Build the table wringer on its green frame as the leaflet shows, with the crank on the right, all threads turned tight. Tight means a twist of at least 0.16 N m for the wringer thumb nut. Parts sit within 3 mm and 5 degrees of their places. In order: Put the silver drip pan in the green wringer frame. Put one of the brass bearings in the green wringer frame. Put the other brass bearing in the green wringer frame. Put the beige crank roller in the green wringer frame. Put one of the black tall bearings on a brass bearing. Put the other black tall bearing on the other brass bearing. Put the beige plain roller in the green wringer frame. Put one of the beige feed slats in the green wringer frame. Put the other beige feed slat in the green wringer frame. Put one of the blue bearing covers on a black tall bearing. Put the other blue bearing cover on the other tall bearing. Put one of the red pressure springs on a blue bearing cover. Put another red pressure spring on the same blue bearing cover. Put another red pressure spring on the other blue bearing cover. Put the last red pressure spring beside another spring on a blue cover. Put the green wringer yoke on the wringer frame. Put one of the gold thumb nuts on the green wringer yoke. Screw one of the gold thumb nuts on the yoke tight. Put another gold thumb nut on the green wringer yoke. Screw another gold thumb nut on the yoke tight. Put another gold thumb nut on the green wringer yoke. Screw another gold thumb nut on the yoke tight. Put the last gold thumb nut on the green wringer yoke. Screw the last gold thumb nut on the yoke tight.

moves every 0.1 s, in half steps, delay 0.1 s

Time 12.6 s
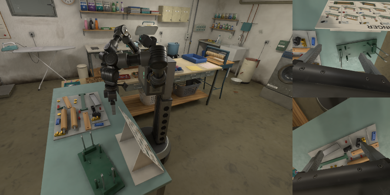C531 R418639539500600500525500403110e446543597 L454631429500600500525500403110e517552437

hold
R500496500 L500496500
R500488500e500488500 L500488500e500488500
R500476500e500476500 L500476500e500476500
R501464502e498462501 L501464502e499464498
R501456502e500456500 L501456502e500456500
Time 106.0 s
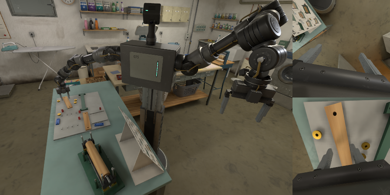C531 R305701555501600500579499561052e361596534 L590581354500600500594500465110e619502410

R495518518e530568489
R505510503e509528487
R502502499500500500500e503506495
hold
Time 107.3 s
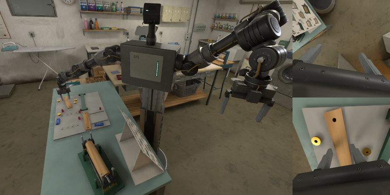C531 R304704558500600500579500561052e367610533 L590581354500600500594500465110e619502410

R500498500500500500504
hold
hold
hold
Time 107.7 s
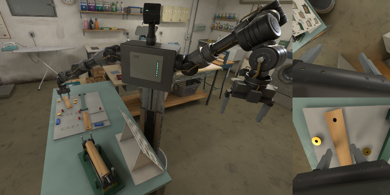C531 R304703558500600500579500561056e367609534 L590581354500600500594500465110e619502410

hold
R500488500
R500470500
R500456500
R504460499
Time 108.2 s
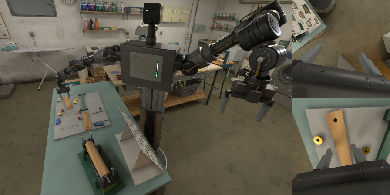C531 R304700558500600500579500561056e363602535 L590581354500600500594500465110e619502410

R502472499
hold
hold
hold
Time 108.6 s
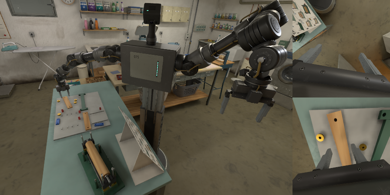C531 R304695558500600500579500561056e360591536 L590581354500600500594500465110e618502410

hold
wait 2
R501500502
hold
hold
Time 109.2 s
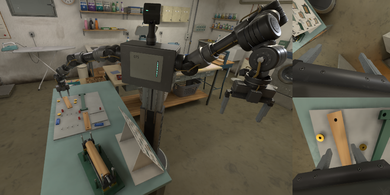C531 R304696558500600500579500561056e360592536 L590581354500600500594500465110e619502410

hold
R513500481500500500497
R527500465
R533498457
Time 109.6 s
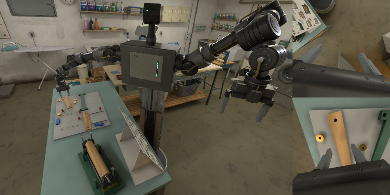C531 R304696558500600500579500561056e360590536 L590581354500600500594500465110e618502410

R531498464
R518498478
hold
R500500500500500500500
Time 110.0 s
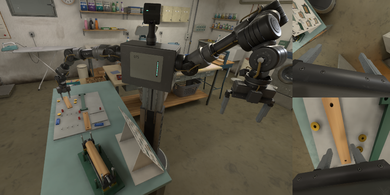C531 R310696550500600500579500561053e358581535 L590581354500600500594500465110e619502410

hold
hold
hold
hold
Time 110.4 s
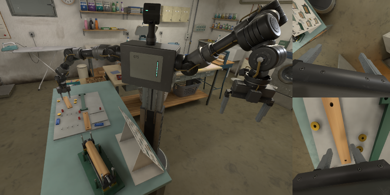C531 R310696550500600500580500561053e358581535 L590581355500600500594500465110e618502410

R489510514
R479522527
R471530536
R470530538
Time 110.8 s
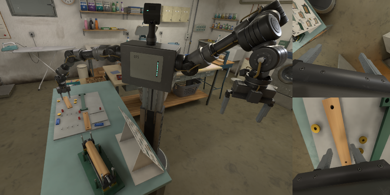C531 R308697552500600500579500561053e359586535 L590581354500600500594500465110e619502410

R474528533
R489524518e560640484
R499512504e549606483
Re526552490
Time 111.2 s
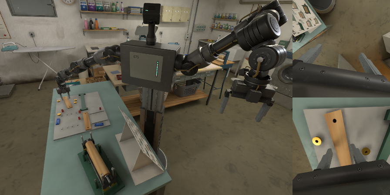C531 R304703558500600500580500561053e367609534 L589581355500600500594500465110e619502410

hold
R500502500
hold
hold
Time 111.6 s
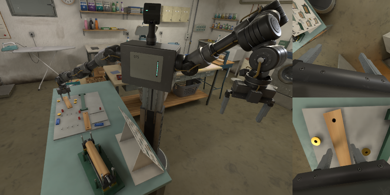C531 R304703558500600500579500561053e370615532 L590581354500600500594500465110e619502410

R500500500500500500504
hold
R500498500
hold
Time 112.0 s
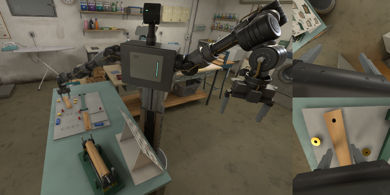C531 R304704558500600500579500561053e370615532 L590581354500600500594500465110e619502410

hold
hold
hold
R496490501502500501500e494504485
R496478501e486498469
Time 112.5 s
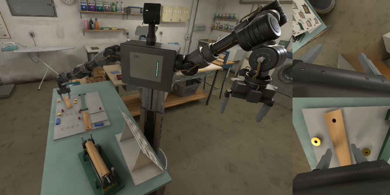C531 R304704558500600500579500561057e370615533 L590581354500600500594500465110e619502410

R501468498500500500500e479486465
R503466497e477478473
R503466497e480476483
R504480499e487484491
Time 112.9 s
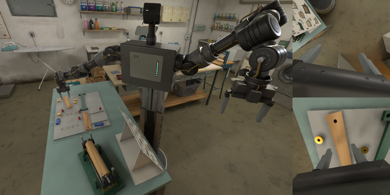C531 R304698558499600500580500561057e367613527 L590581354500600500594500465110e619502410

R502490499e493490498
Re498498501
hold
hold
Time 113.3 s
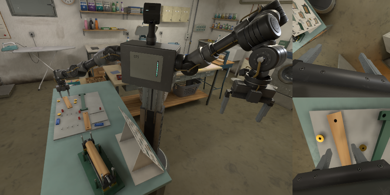C531 R304696558500600500579500561057e365611526 L590581354500600500594500465110e619502410

R510500485499500502497e489490483
R522500468e481478470
R528500462499500498500e479470473
R524498470e482468489
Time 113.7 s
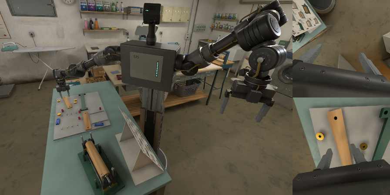C531 R306696555498600500580502561054e364610523 L590581355500600500594500465110e619502410

R520498477e484468503
R516498483e488472508
R511498488
R505498496
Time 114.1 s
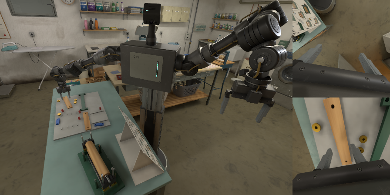C531 R310696550499600500579501561054e361604522 L590581354500600500594500465110e618502410

hold
hold
R484508515501500502500
R474518526
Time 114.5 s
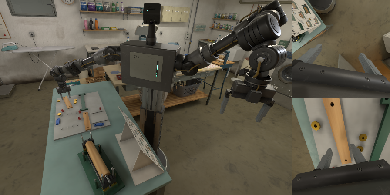C531 R310696550500600500579500561054e360603522 L590581354500600500594500465110e619502410

R482526532499500498500
R490526530
R487524527
R477520521e528554502
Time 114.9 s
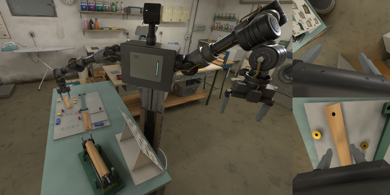C531 R307699555500600501580500561054e362602532 L590581355500600500594500465110e619502410

R486522510e530548516
R501516502499498498500e522530518
R506510500e512514511
R502504499
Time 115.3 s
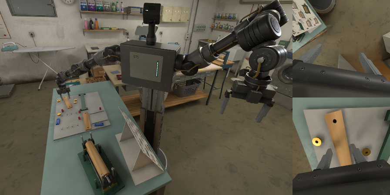C531 R304703558500600501579499561054e367610533 L590581354500600500594500465110e619502410

hold
hold
hold
R500500500500500500504
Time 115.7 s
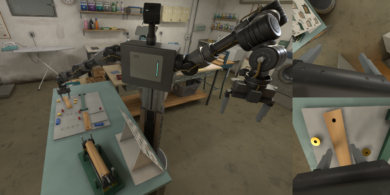C531 R304704558500600500579500561054e368611534 L590581354500600500594500465110e619502410

R501500502
hold
hold
hold
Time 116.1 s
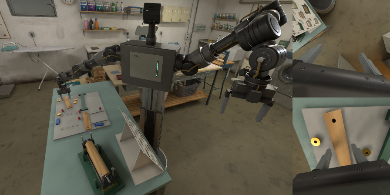C531 R304704558500600500579500561058e368611534 L590581355500600500594500465110e619502410

R501486502
R500468500
R498454501
R501460498
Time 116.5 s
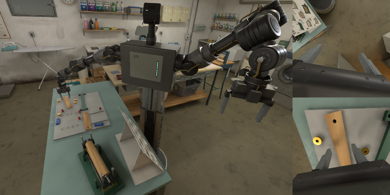C531 R304700558500600500579500561058e364602535 L590581354500600500594500465110e619502410

R501472498
hold
hold
hold
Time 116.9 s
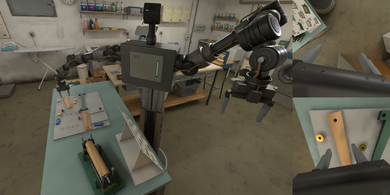C531 R304696558500600500579500561058e360591536 L590581354500600500594500465110e619502410

hold
R514500483500500500496
R525500465
R531498457
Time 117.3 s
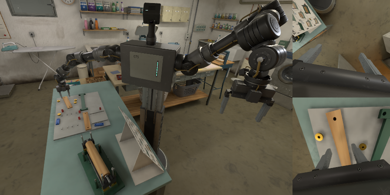C531 R306696556500600500579500561056e360590536 L590581355500600500594500465110e619502410

R529498464
R517498478
hold
R500500500
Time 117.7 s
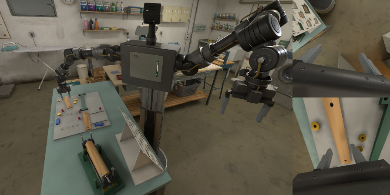C531 R310696550500600500579500561054e358581535 L590581354500600500594500465110e619502410

hold
R502500499
hold
hold
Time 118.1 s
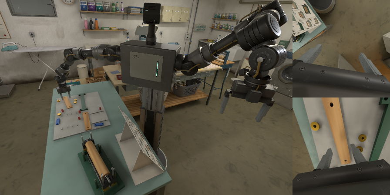C531 R310696550500600500579500561054e358581535 L590581355500600500594500465110e619502410

R489510514
R479520527498502501500
R473528535
R470528538500500500500
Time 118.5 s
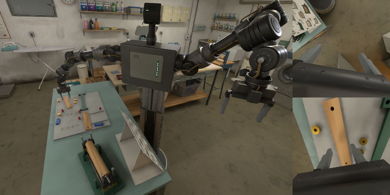C531 R308698553500600500580500560054e359586535 L590581354500600500594500465110e619502410

R474530531
R489524518e553632488
R499514504e536580489
hold
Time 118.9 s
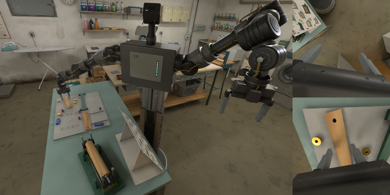C531 R304703558501600500579500561054e367609534 L589581355500600500594500465110e619502410

hold
hold
hold
R500500500500500500504
hold
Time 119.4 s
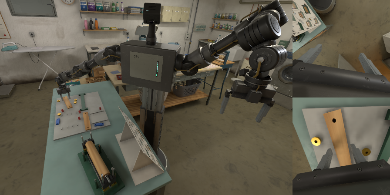C531 R304703558500600500580500561054e368612533 L590581354500600500594500465110e619502410

hold
hold
R499494502e487472506
R499482502e465422515
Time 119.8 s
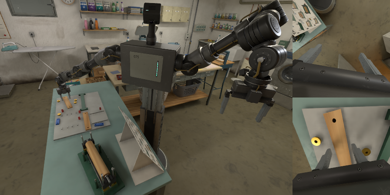C531 R304703558500600500580500561058e368613533 L590581354500600500594500465110e619502410

R498470501
R501464498
R503464497
R502474499
